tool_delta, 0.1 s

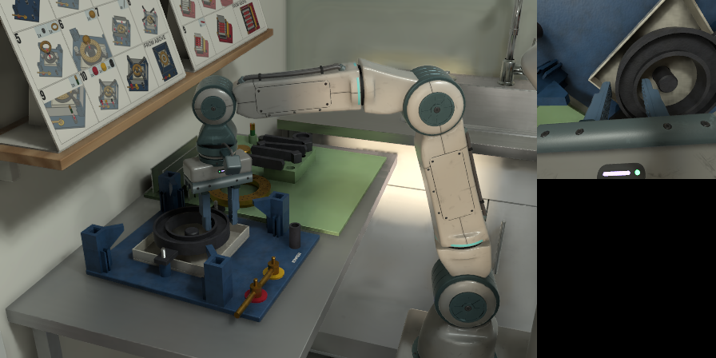R -93 565 1005, -1 100 -1, -90 -1 -44, 39. Base. Camera 623, 0 43 90, 100 1 0

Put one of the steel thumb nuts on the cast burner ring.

R491496474500498497500 B500500500
